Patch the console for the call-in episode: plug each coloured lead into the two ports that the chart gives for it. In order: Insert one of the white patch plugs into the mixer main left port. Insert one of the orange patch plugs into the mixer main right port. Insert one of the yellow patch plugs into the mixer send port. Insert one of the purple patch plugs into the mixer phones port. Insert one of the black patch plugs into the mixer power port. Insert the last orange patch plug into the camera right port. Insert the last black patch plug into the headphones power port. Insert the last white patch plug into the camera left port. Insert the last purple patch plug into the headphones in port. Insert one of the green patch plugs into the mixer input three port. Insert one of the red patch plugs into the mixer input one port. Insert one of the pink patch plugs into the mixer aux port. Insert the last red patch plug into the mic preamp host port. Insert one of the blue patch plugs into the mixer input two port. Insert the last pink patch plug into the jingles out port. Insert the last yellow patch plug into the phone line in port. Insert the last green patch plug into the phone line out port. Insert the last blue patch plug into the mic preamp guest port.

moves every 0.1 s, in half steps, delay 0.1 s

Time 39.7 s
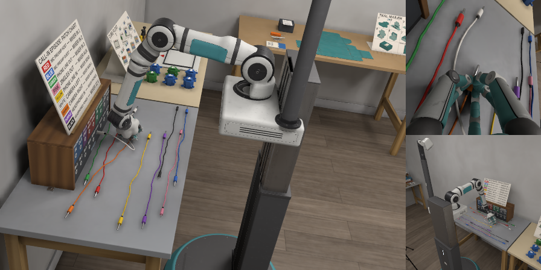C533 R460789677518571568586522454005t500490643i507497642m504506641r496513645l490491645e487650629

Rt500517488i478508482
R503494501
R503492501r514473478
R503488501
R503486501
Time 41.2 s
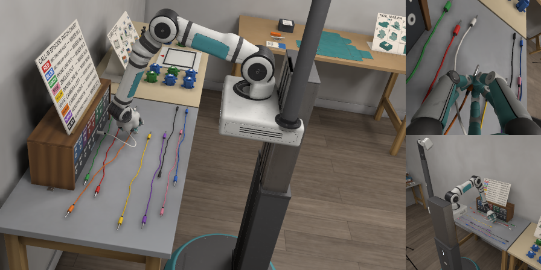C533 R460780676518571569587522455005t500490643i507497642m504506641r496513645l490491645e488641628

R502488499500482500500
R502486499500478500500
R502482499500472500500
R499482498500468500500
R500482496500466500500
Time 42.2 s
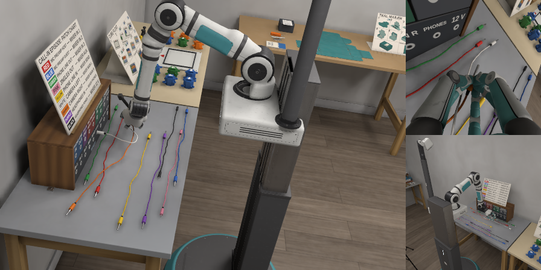C533 R458773675480571568597522506005t500490643i507497642m504506641r496513645l490491645e492629629

R497490493500464500500
R497492493500462500500
R497492493501462502500
R495492493501462502500
R495492493500462500500
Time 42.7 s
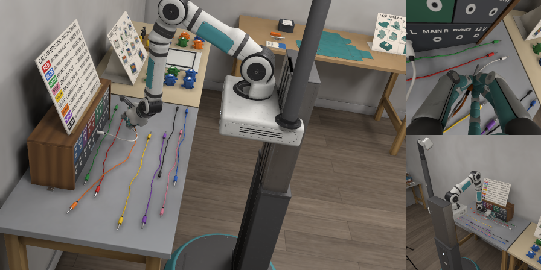C533 R456771672458570558590522538005t500490643i507497642m504506641r496513645l490491645e494626633

R493494494498462501500
R493494492498462501500
R491494493500462500500
R492494495500462500500m487482483
R490494495498462501500
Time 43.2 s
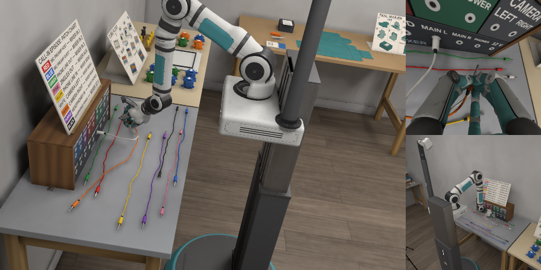C533 R453769669442571540572521567005t500490643i507497642m504506641r496513645l490491645e497624641

R488494496499462503500
R485496495501462502500
R479502495500464500500
R471510498498468501500
R466522500498476501500
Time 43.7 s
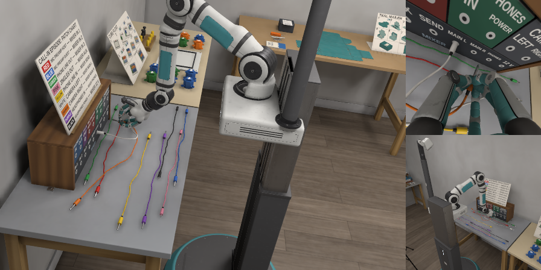C533 R447770667431570517543522588005t500490643i507497642m504506641r496513645l490491645e501625652

R464530501500484500500
R467530502500492500500
R475524501
R487512500
hold
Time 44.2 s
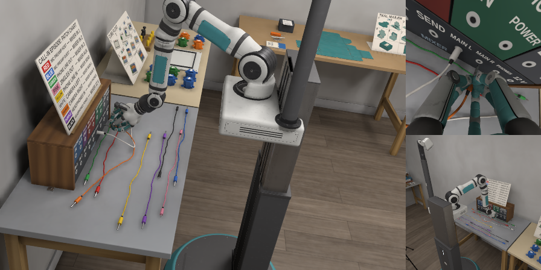C533 R439777667430570511536522590005t500490643i507497642m504506641r496513645l490491645e498632653

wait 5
R502498499
hold
hold
R496498500499502492500
R491498499497504486500
R491496499498502490500
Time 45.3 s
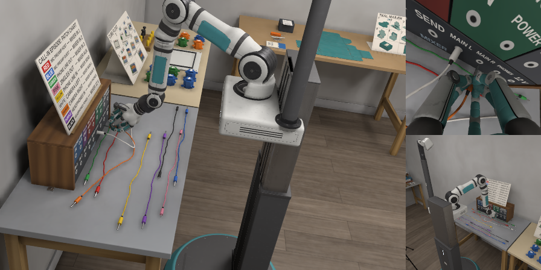C533 R438777667432573512538521590005t500490643i507497642m504506641r496513645l490491645e498631652

R496498501
R494498502
R492498501
R492498501
R492498501
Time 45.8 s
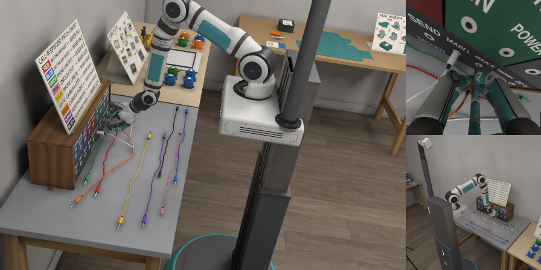C533 R436777667435575512539520590005t500490643i507497642m504506641r496513645l490491645e498630651

R490498502
R485498501i479508483
R484498502
R482496503l526515478
R479496501501500504500
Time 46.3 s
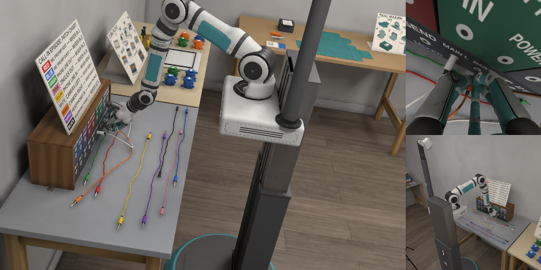C533 R433777668435575512540520590005t500490643i507497642m504506641r496513645l490491645e497631650

R481498501502500510500
R479498501503500514500
R475498503504500516500
R474498503504500516500m487481483
R474498503502500512500
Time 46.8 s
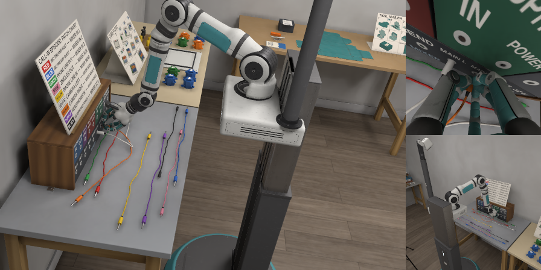C533 R431777667430570513539522590005t500490643i507497642m504507641r496514645l489492645e496635650

R478498504501500508500
R492498501
R494498502t500516489
hold
hold
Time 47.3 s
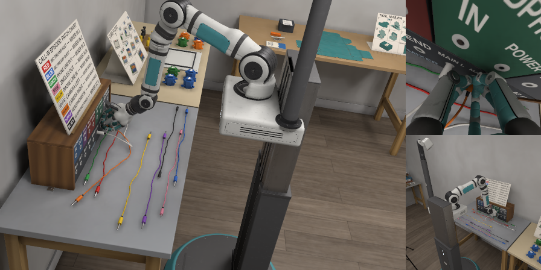C533 R430777668427567513538523590005t500490643i507497642m504506642r496514645l489492645e496635650

R496498500t500515490i480507484m488483484r514475479l526513479
R497498499t500505495i491504492m494492492r507484488l514509488
R500498500t500490501i509498501m504507501r495500498l495503498
R502498499t500482503i520495504m510515505r488509501l484499502
R506498500501498502500i523495505m510515505r487510502l482499503
R508498499500498500500i525494507l483500504
R506496500500496500500i523493507r493504502l493500502
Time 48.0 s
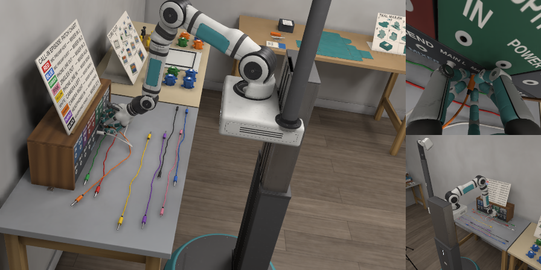C533 R431777667427567513537523590033t500474646i517495642m512519645r486522646l476491646e496636651

R507496502499496498500i520493506r498500501l499501500
R509496501500494496500i518493505
R509496501500492496500i515494504m501501501r501498500l502500500
R509496501500490494500i511495503l502500500
R509496501500490494500i507496502
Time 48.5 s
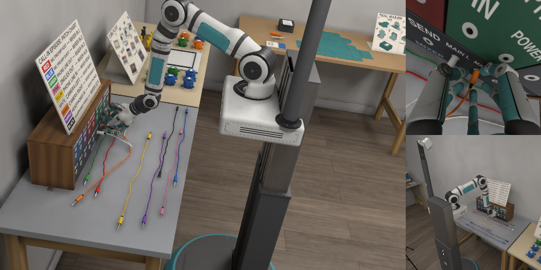C533 R434777667428569509533522592039t500472646i532491648m515522646r483523647l472492647e497634653

R506496500t500501500i503496501m501500500
R504496500499496498500i501497501
Ri498499500
Ri496501500
Rt500501501i496502499m499498500r502498500l503501500
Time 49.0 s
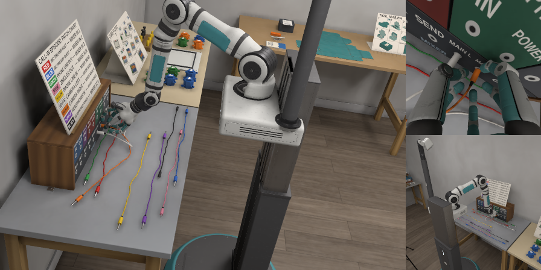C533 R435777667430571506529522593039t500473646i534488649m516522647r483522647l474492647e498633654

Rt500505500i492504498m497495500r504495500l506502500
R504500499t500508500i489505498m495492500r506493500l509503500
Rt500510500i487505499m494491500r507491500l511503500
R504498499t500511500i487504499m493490499r507490499l511503499
Rt500505500i488504499m496495499r504495499l507502499
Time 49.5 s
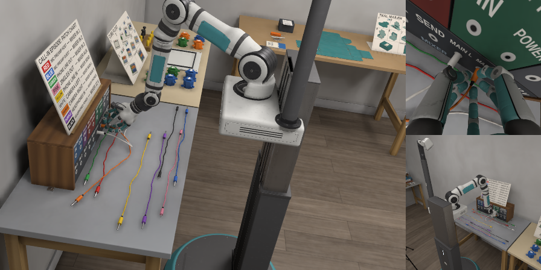C533 R435777667430571506529522593018t500483647i520493647m510513647r490514648l484495647e498633654

R500498500t500506499i494502499m497495499r503495499l505502499
Rt500503500i495502500m498498500r501499499l501501499
R498498501t500503498i497501498m498497498r503495497l505502497
R494498502t500508495i489504493m493490493r509488492l514505492
R490498502t500510494i486505491m491488491r511484490l518506490
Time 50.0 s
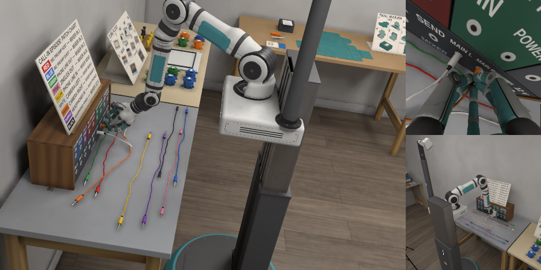C533 R435777667430571506530522593008t500489645i512496645m506509646r492512647l487495647e498633654

R485496501t500512493i483506489m489485488r513482487l521508487
R482496503t500515491i478507485m487481484r516477482l526509482
R479498501
R479498501t500513492i480506486m488482485r515478483l524509483
R477498502t500512492i482506487m489483486r514479483l523509484
